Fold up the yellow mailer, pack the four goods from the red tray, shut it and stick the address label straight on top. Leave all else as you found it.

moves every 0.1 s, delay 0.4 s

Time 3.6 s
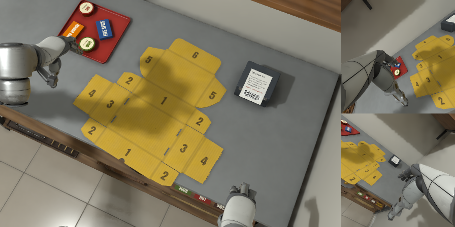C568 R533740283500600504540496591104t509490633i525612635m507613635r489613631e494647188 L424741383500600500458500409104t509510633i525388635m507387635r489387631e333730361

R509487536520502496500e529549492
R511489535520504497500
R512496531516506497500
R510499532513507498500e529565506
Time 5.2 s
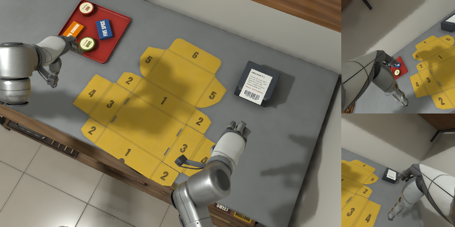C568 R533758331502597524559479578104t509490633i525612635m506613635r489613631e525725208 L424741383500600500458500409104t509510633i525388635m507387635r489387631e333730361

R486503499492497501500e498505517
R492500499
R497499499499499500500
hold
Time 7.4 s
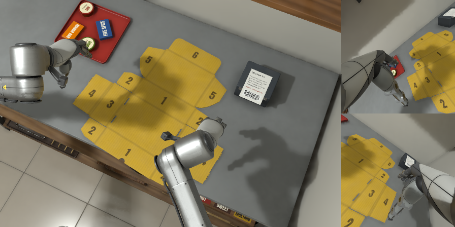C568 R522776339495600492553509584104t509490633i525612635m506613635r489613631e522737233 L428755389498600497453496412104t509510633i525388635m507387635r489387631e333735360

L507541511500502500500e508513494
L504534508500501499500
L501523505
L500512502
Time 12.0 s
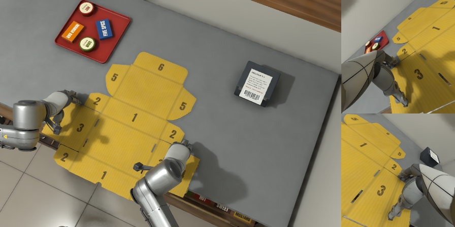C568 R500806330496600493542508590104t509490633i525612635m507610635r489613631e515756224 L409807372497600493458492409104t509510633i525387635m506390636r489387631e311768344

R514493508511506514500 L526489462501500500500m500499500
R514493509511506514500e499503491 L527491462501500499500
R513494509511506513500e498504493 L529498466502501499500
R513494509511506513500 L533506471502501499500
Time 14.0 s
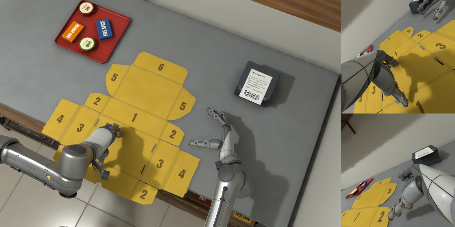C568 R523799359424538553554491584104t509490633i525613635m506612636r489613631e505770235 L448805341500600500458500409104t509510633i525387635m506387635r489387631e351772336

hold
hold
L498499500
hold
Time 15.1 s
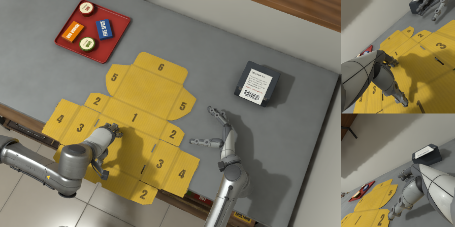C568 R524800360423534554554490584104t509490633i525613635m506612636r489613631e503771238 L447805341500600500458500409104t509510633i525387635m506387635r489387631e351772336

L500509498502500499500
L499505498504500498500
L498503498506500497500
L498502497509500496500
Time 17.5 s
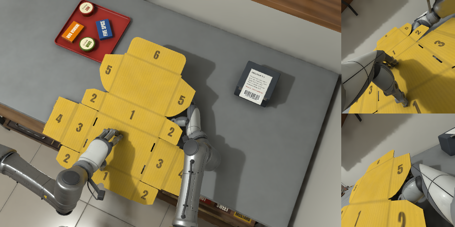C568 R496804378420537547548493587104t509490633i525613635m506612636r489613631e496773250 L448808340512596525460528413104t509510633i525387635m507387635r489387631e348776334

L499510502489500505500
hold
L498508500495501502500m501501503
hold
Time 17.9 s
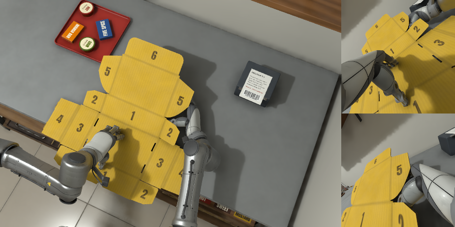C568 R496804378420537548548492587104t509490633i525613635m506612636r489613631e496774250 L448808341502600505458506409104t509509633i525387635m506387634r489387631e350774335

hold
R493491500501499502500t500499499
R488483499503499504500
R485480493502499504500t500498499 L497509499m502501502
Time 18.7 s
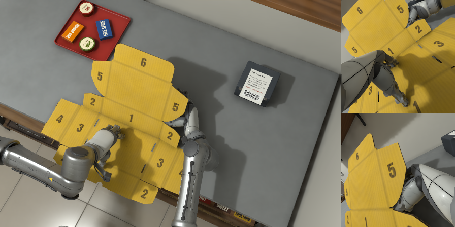C568 R493799378418532547547491588104t509492633i525613635m506612636r489613631e496775249 L449808341501600501458501409104t509510633i525387635m505387635r489387631e351773335

R516506506
R530513509t500497498
R537516505499499500500t500499499
R534515493499498500500t500501500 Lm502502501
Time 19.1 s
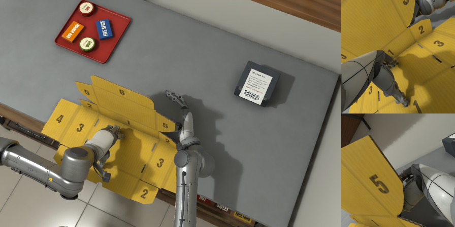C568 R489794371418531548547490588104t509492633i525613635m506612636r489613631e499775240 L448808341501600501458501409104t509510633i525387635m506386636r489387631e351773335

R524510483500497500500t500504501
R511499478t501505502
R499489479500501499500e511501470
R488484484499504499500t500501500e511502464
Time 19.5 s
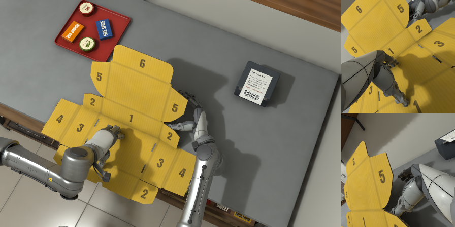C568 R502800374417530547546491588104t509490632i525613635m506612636r489613631e497774248 L448808341501600501458502409104t509510633i525387635m506387636r489387631e351773335

R480484489499506500500e508502467
R477486494500505501500t500497499e506500475
R481490497500504501500e505498484
R497496498500501500500 Lm503503502
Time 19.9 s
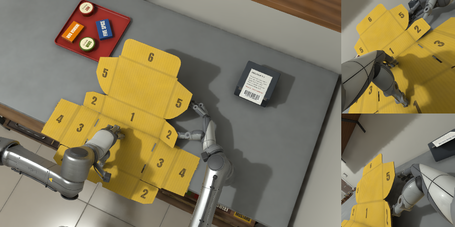C568 R506799365417531546546491588100t510496634i525613635m506612636r489613631e500773243 L448808341501600501458501409104t509510633i525387635m506387635r489387631e351773335

R513501496501498500500
R525501489503499499500
R530499480504503497500
R526495473506507495500t500498500
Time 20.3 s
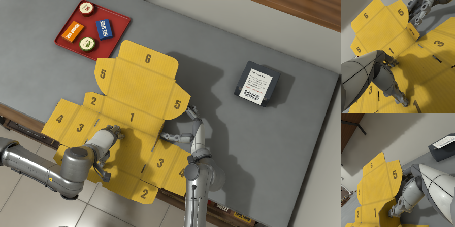C568 R499794363420531552552491585102t509494633i525613634m506612636r489613631e503773231 L448808341500600501458501409104t509510633i525387635m506387635r489387631e351773335

R518491472507510495500t499496500
R512492476506510496500
R508494483505508497500 Lm502503502
R504497492
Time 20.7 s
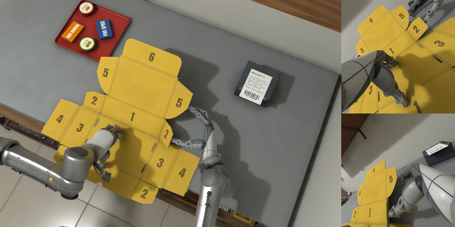C568 R510794357422531555553486583103t509494633i525613635m506612636r489613631e503774229 L448808341501600501458501409104t509510633i525387635m507387635r489387631e351773335

hold
hold
hold
hold
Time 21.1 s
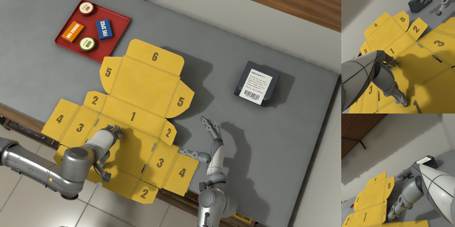C568 R516791348432530567563476574104t509490633i525613635m506612636r489613631e502777215 L448808341500600501458501409104t509510633i525387635m507387635r489387631e351773335

hold
R499501500
hold
R500500501
Lm502504503
hold
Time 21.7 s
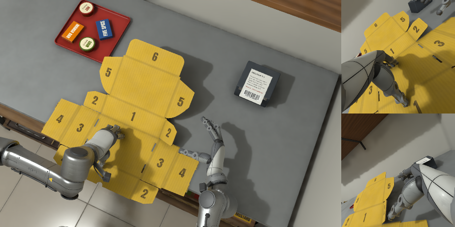C568 R516791348432530567563476574104t509490633i525613635m506612636r489613631e501777214 L448808341500600501458501409104t509510633i525387635m507387635r489387631e351773335

R499500500
R497500493501501499500e500499492 L499506500494500503500
R493501482502503498500 L499499500492500504500
R489502468504505497500 L499492500490500504500e505490506
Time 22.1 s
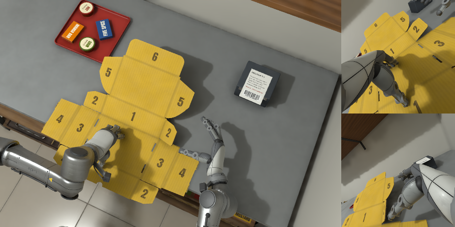C568 R516791348432530567562476574104t509490633i525613635m506612636r489613631e501777215 L448808341501600501458501409104t509510633i525387635m507387635r489387631e351773335

R484502454506506496500 L499487500490500503500m501503501e506482513
R481502447508507496500 L498485500491500503500m500502500e506481513
R480503446508508495500 L497487498491500504500m499498498e506487507
R479512451507507495500 L497491495489500505500m498497498e507489505
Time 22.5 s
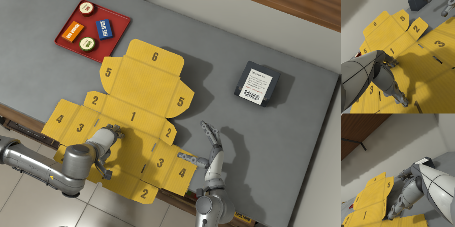C568 R515792343435530570564473572104t509490633i525613635m506612636r489613631e501777210 L448807341498600497459496409104t509510633i525387635m507387637r489387631e352772336

R479526459505505496500 L497492494486500506500e508484508
R481532470504503498500 L496492494484500508500e509482509
R485529479502502499500 L496490494484500508500e509483507
R490520488501501499500 L496494494485500507500e507484507
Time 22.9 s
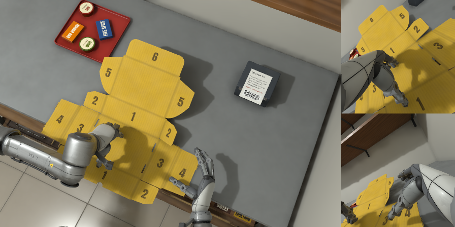C568 R508794321446527580570461561104t509490633i525613635m506612636r489613631e489783187 L448802340493598483460482410104t509510633i525387635m508389637r489387631e354766340

R494509495 L497500495488500505500e505487506
R492502501 L498507498491500504500
R484499506 L498514500494500503500
R478493509 L499513500496500502500
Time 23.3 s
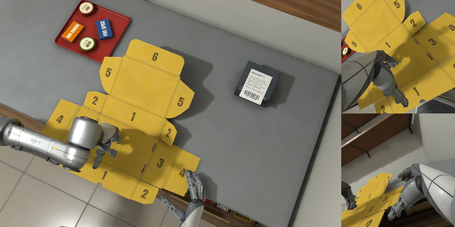C568 R501806309451525583571457555104t509490633i525613635m506612636r489613631e465795179 L446798336482590461463457417104t509510633i525387635m506388636r489387631e357759343

R476484511 L497512498m501497500
R479478511 Lm501496500
R482474510 L497511497i500497499m501495500
R482473509e576446491 Lm501493500
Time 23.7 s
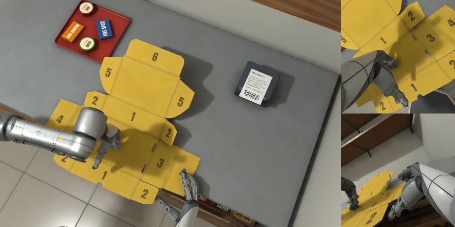C568 R497807310451525583571456555104t509490633i525613635m506612636r489613631e462797179 L446800336478584451466446423104t509510633i525389635m506391635r489387631e359756344

R477478510e576443504 Lm501492499
R473487511e551461515 Li501495498
R470495513e525485519 Lm502491499
R470504514e507503519 Li501494498m502490499
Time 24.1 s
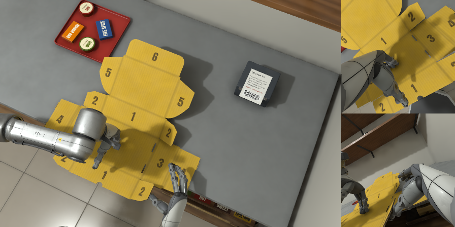C568 R488797314451525583571456555104t509490633i525613635m506612636r489613631e474789175 L446800336479585452465448422103t509510633i525390636m506392636r489387631e359756344

R474511512 Li501493498m502489499
R481512509 Li501492497m502488499
R491508505 Lm502488499
Li501493497m502487499
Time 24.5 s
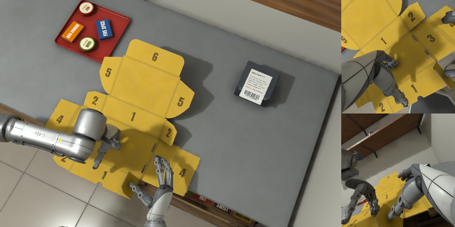C568 R476793319451525584571456555104t509490633i525613635m506612636r489613631e497772179 L446801336479585452465448422103t509510633i525391636m506392635r489387631e359756344

Rt500499500 Li501492497
Li501491497m502486499
Lm502485499
Li501491496m502485498
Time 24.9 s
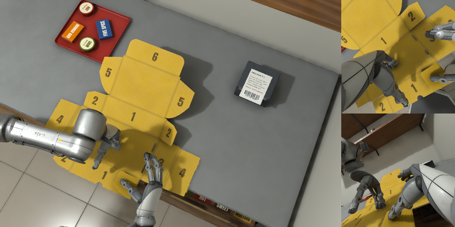C568 R470797322451525583571456555104t509490633i525613635m506612636r489613631e495777184 L446801336479585452465448422103t509510633i525390636m506391635r489387631e359756344

R506495498 Lm502484498
R514489494 Li500491496
R524488486500501501500 Lm502483498
R533491479500503501500 Lm502482498
R531505475500504500500 Li500489496
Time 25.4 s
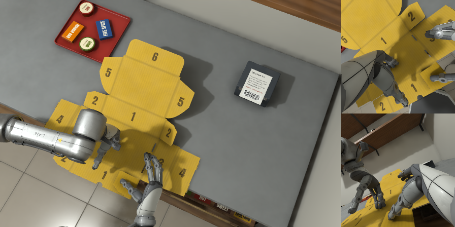C568 R470797322451525583571456555104t509490633i525613635m506612636r489613631e495777184 L446800335479585452465448422104t509510633i525389635m506390635r489387631e359756344

R522525475500506500500 Lm502481498
R508536480501507500500e439541480 Lm502481497
R494536488501505499500e453532492 Lm502481497
R481525500501503499500e470521501 Li500491496m502481497
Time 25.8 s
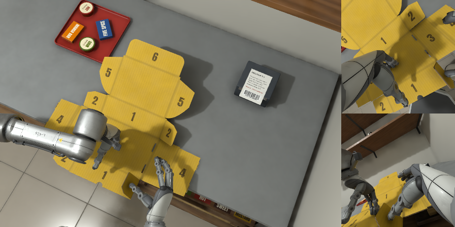C568 R480793316452525584572457554104t509490633i525613635m506612636r489613631e496771177 L446800335478585452466448422104t509510633i525389635m506390635r489387631e359756344

R474510509501501501500e473520506 Lm502481497
R473499513500500503500e508501509 Lm502480497
R477494512498500504500e538482512
R483492511496500504500e541478513 Lm502479496
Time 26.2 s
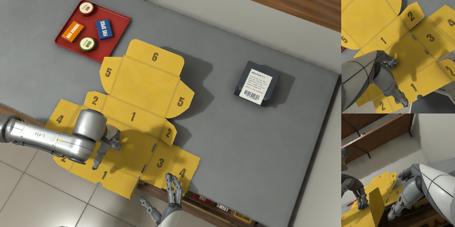C568 R485805308458525587575456548104t509490633i525613635m506612636r489613631e478783169 L446800335478585452465448422104t509510633i525387635m506389635r489387631e359756344

R487483510496500503500e536479513 Lm502478496
R491474510t500501500 Li501492497m503477496
R497471513 Li501493497
R503473516499500501500 Lm503477495
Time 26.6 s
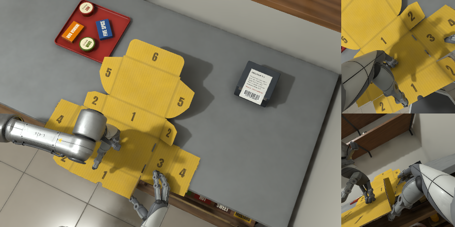C568 R475806312459523588578458547104t509490633i525613635m506612636r489613631e480784172 L446800335478585452465448422104t509510633i525386634m506390635r489387631e359756344

R507478518t501505502 Li501495498
R509483519 Lm503477495
R508487518t501506502 Li501497499
R507491516t501507502 Lm502476494
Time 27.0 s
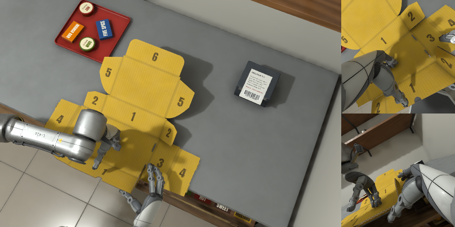C568 R471798316458525587579462548104t508486632i525613635m506612636r489613631e493776178 L446800335478585453466448422104t509510633i525385634m506389636r489387631e359756344

R504494510t501509502 Li501497499
Rt501510503 Li501498499
Rt501510503 Li501499500m502476494
Rt501510503 Li501500500
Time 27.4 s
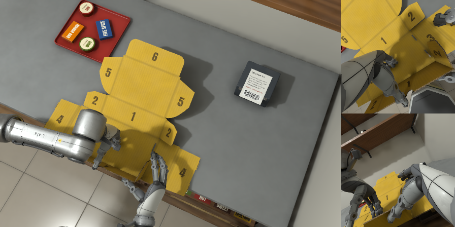C568 R474791323458525587579462549104t508485631i525613635m506612636r489613631e501770186 L446800335479585453466448422104t509510633i525385634m507389636r489387631e359756344

Rt501510503 Li501501501m502476494
Rt501510503 Li501502501
Lm502475494
Lt501495501i500502501
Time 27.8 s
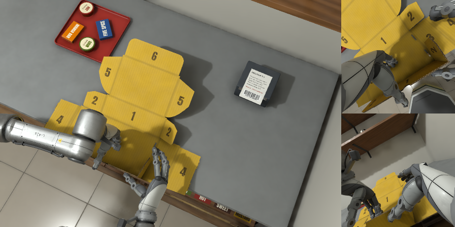C568 R475789325458526587579463549104t508487632i525613635m506612636r489613631e503769189 L446800335479585453466448422104t509510633i525384633m507388635r489387631e359756344

Lt503484502
Rt501508502 Lt504476502
Lt504476501
Lt503482499
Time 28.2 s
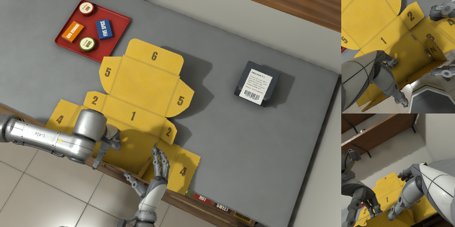C568 R475789325458526587579463549104t509490633i525613635m506612636r489613631e503769189 L446800335479585453466448422104t509511633i525385634m507389635r489387631e359756344

Lt503482498
Rt500503501 Lt504478495
Rt500501500 Lt504477494
Rt500496499 Lt504480494
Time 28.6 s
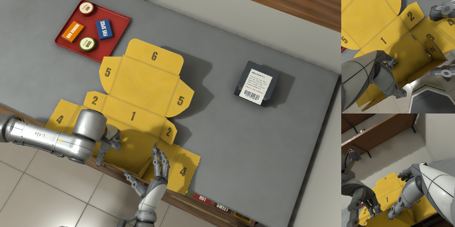C568 R475789325458526587579463549104t509492634i525613635m506612636r489613631e503769189 L446800335479585453466448422086t512489635i525385634m507389635r489387631e359756344

Rt499494498 Lt503484497
Lt502489499
hold
Rt500498500
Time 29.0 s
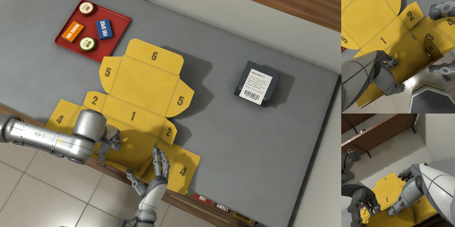C568 R475789325458525587579463549100t510496635i525613635m506612636r489613631e503769189 L446800335479586453465448422072t515475633i525385634m507387635r489387631e359756344

R501501501
R508501495
R517501487500499500500
R529502481500497499500
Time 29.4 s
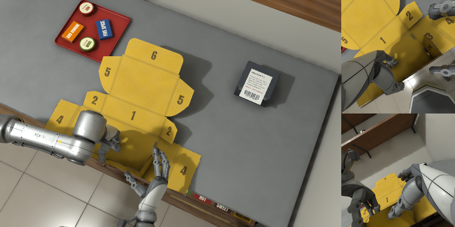C568 R475789325458525587579463549104t509491633i525613635m506612636r489613631e503769189 L446800335478586453465448422070t515472633i525387635m507385634r489387631e359756344

R540504479501496499500e488497470
R547505480501496499500e476512471
R549506483501497499500e459534479
R551508487501497498500e443555496
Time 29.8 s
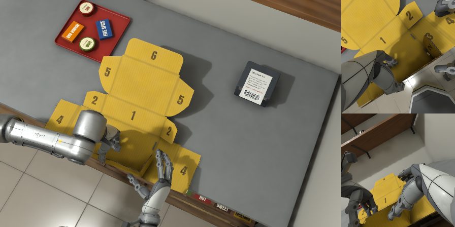C568 R479789323458525587579463549104t509490633i525613635m506612636r489613631e503767185 L446800335478586453465448422070t515472633i525387635m507386634r489387631e359756344

R552511490501497498500e446556517
R552517495501498498500e468541533
R549519502502498498500e490525541
R535525505501498498500
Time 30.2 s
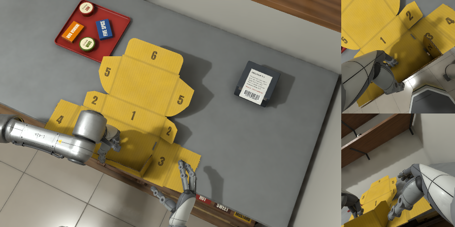C568 R498791314453525584575461554104t509490633i525613635m506612636r489613631e494772174 L446800335478586453466448422070t515472633i525387635m507385634r489387631e359756344

R517532506
R495525508500500500500
R478510512
R474495512499500500500
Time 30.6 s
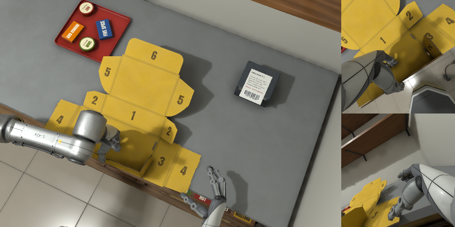C568 R521797311450525583571457556104t509490633i525613635m506612636r489613631e478791186 L446800335478586453465448422069t515472633i525387635m507385634r489387631e359756344

R477485512498500502500
R484481515495500506500e526479483
R489481521491500510500
R492484525489500513500
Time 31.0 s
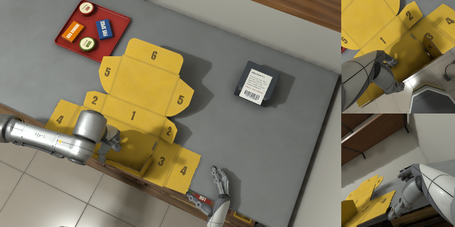C568 R521807314449524582570457557104t509490633i525613635m506612636r489613631e474795193 L446800335478586453465448422070t515472633i525387635m507386634r489387631e359756344

R492487526490499514500
R494491524490499514500
R498495522489500514500
R499496523488500514500t500502501 Lt499508501
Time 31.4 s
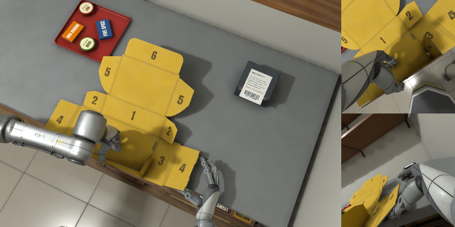C568 R513800321446526580573467560104t509489633i525613635m506612636r489613631e486786187 L446800335478586453465448422070t515472633i525387635m507385634r489387631e359756344

R496496524488498515500 L497512500t498514501
R495496526489498515500t500503501 Lt497519501
R494497527489498514500 Lt497515500
R494498527489498514500 Lt499507500
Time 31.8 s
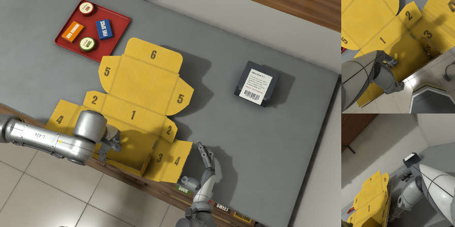C568 R510795331440525576577492564104t509489633i525613635m506612636r489613631e515752197 L446800335478586453466449421069t515471633i525387635m507385634r489387631e359756344

R493498527489498514500 Lt500502500
R493500527488498514500
R493501527488498513500
R494502524489498510500
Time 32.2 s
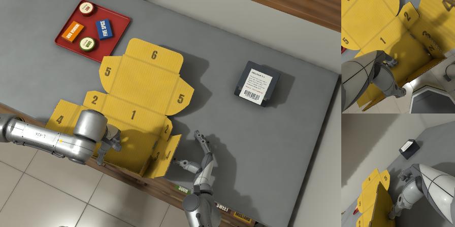C568 R508794342432522570574519565104t509490633i525613635m506612636r489613631e523737214 L446800335478586453466448421087t512490634i525387635m507386634r489387631e359756344

R495502519491498508500e497491527
R497501511495499504500e498498513
R498500504498500501500
R499500501
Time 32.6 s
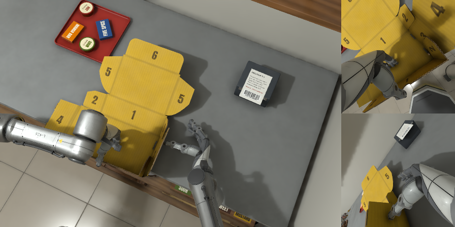C568 R505793353426518564564545562104t509490633i525613635m506612636r489613631e524727231 L446800335478586453466448422091t511494634i525387635m507386634r489387631e359756344

hold
hold
R497500503500497500500t500500499
R496501505500493500500t500499500
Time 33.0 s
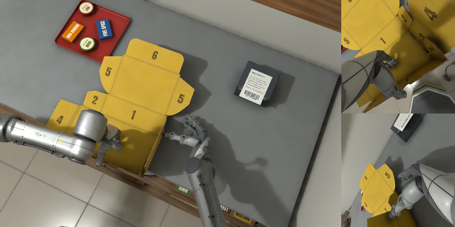C568 R504794358423517561559555559104t509491633i525613635m506612636r489613631e523725238 L446800335478586453466448421091t511494634i525387635m507386634r489387631e359756344

R496502506500489499500
R495501508500486499500
R494500509501484499500
R493500509501483500500
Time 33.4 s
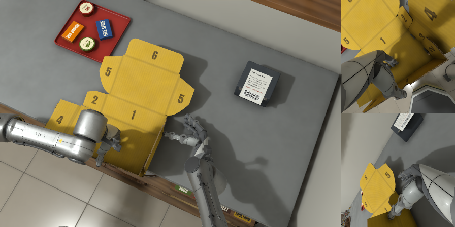C568 R503794358422517560558555560104t509491633i525613635m506612636r489613631e523726238 L446800335478586453466448422091t511494634i525387635m507386634r489387631e359756344

R492501509501483500500
R491500510501482499500i500497501
R490499511501482499500i501497501
R489499510501482500500i501496502
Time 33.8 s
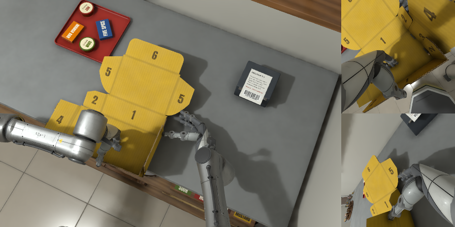C568 R501794360411517543545554571104t509490633i525613634m506612636r489613631e520735242 L446800335478586453466448421091t511494634i525387635m507386634r489387631e359756344

R484498502501484500500
R479496490502488500500i503496502
R479493479504493500500e509498480
R480493471505499499500t500501500e518494462
